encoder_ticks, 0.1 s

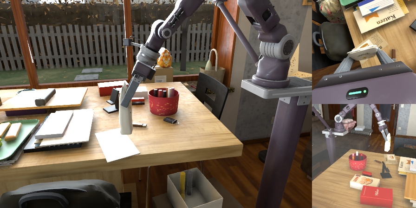R joints -13 44 -13 97 4 13 13, 653 -29 957, 46 -9 -88, -18 -98 0, 76. Camera 696 666 1211, -19 -91 -37, -98 21 -1
1896,2545,1904,3156,2093,2191,2196,76

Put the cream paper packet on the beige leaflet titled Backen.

1890,2630,1854,3043,2112,2233,2276,68
